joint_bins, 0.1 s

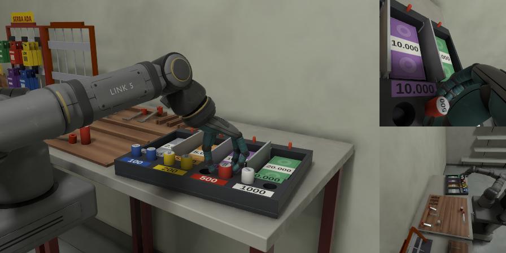R joints 133 83 103 124 -97 65 35, 305 -334 51, 1 1 -100, 79 -61 0, 31, tips 13 17 104, 18 61 105, 3 62 105. Torso joints 441. Base. Camera -234 -670 324, 76 59 -29, 61 -79 -1

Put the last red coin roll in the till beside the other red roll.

127 125 134 125 135 132 126 110 128 126 128 128 131 128 128 131 128 128 128 128 128
